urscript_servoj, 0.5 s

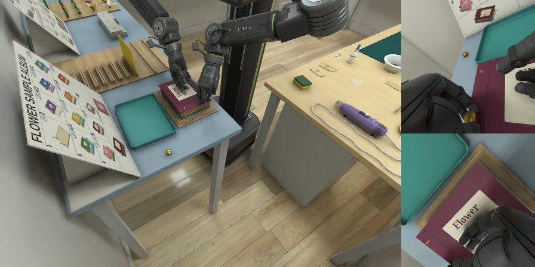R joints 83 11 -114 98 -120 28 27, 448 167 886, 22 95 -22, -5 -22 -97, 18, tips 13 24 105, 20 55 105, 5 55 105, -8 34 56, -18 33 50. L joints 88 58 -122 131 30 -79 118, 422 241 859, 0 -2 -100, -88 -47 1, 9, tips 11 -29 104, 20 -50 105, 4 -51 105, -9 -36 47, -18 -35 43. Torso joints 730. Base. Camera 837 663 1368, -44 -46 -77, -73 68 1
servoj([1.4541, 0.1933, -1.9857, 1.7055, -2.0878, 0.4936, 0.4718]) # right
rq_move(198) # right
set_thumb([0.013, 0.024, 0.105]) # right
set_index([0.020, 0.055, 0.105]) # right
set_middle([0.005, 0.055, 0.105]) # right
set_ring([-0.008, 0.034, 0.056]) # right
set_little([-0.018, 0.033, 0.050]) # right
servoj([1.5341, 1.0141, -2.1326, 2.2834, 0.5207, -1.3833, 2.0613]) # left
rq_move(228) # left
set_thumb([0.011, -0.029, 0.104]) # left
set_index([0.020, -0.050, 0.105]) # left
set_middle([0.004, -0.051, 0.105]) # left
set_ring([-0.009, -0.036, 0.047]) # left
set_little([-0.018, -0.035, 0.043]) # left
set_torso([0.730])
set_base([0.000, 0.000, 0.0000])

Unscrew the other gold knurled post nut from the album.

servoj([1.4395, 0.1934, -1.9877, 1.6991, -2.1179, 0.4791, 0.4866]) # right
rq_move(184) # right
set_middle([0.006, 0.064, 0.107]) # right
set_little([-0.018, 0.033, 0.049]) # right
servoj([1.8116, 0.9716, -2.4729, 2.2957, 0.4524, -1.1431, 2.0267]) # left
rq_move(211) # left
set_thumb([0.012, -0.025, 0.104]) # left
set_index([0.020, -0.053, 0.105]) # left
set_middle([0.004, -0.052, 0.105]) # left
set_torso([0.729])
set_base([0.000, 0.000, -0.0006])
